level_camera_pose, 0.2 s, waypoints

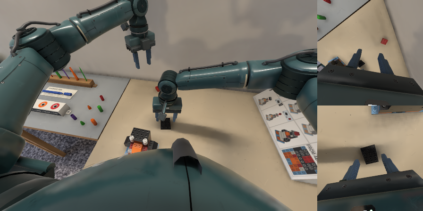R 33 451 302, 0 100 0, -100 0 3, 65. L -70 289 495, 2 100 -1, 80 -1 59, 49. Base. Head 10 50. Camera 499, 0 76 64, 100 0 0
R508613325500600500400500503065 L482572374502600499580499559049 B500500500 E500500

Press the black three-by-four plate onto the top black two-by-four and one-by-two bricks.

R508614325500600500400500502065
